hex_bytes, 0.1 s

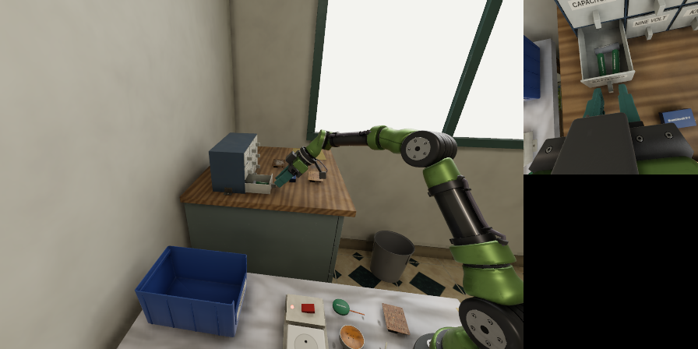R 66 364 737, -65 75 13, 17 -2 99, 26. Camera 405, 0 42 91, 100 0 0

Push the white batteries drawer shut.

7F880180680780280DB82
